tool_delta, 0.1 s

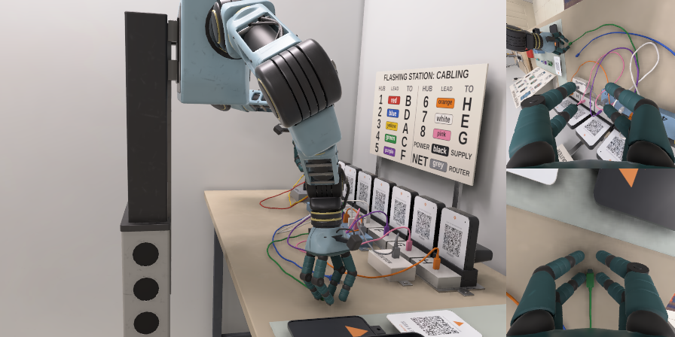R 163 385 776, 9 98 -15, -88 0 -48, 15, tips 19 -16 131, 19 15 131, -19 15 131, -19 -15 131. L 168 191 1181, 13 71 -69, -15 70 69, 39, tips 18 28 131, 19 -28 131, -19 -28 131, -19 27 131. Base. Camera 407, 1 18 98, 100 -3 0

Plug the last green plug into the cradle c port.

R500500502500500500502t500500500i500501500m500501500r500499500 L500500500500500500499t500500500i500501500 B500500500
